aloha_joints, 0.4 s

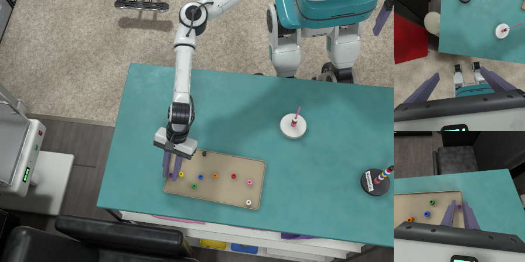R joints 87 67 -100 56 -96 50 26, 581 -669 829, 43 -27 -86, -53 -85 0, 24. L joints 132 27 -91 105 -48 98 -100, 325 78 1109, 0 0 -100, 0 -100 0, 128. Torso joints 297. Base. Camera 1017 -551 2194, -39 -1 -92, 14 99 -6
[2.312, 0.479, -1.584, 1.831, -0.846, 1.707, -1.742, 1.00, 1.515, 1.175, -1.748, 0.975, -1.683, 0.881, 0.452, 0.18, 0.297, 0.000, 0.000, 0.000]

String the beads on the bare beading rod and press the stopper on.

[2.312, 0.479, -1.584, 1.830, -0.846, 1.708, -1.742, 1.00, 1.511, 1.174, -1.748, 0.973, -1.681, 0.878, 0.451, 0.00, 0.297, 0.000, 0.000, 0.000]
